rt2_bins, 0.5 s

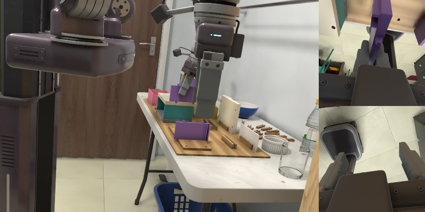R 343 -408 1021, 0 0 -100, 0 -100 0, 94. L 319 307 905, -28 -8 -96, 26 -97 1, 14. Base. Camera 299 -908 1124, -5 97 -23, 99 8 11

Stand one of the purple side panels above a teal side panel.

0 128 128 128 128 128 128 0 115 187 134 128 128 130 255 128 128 128
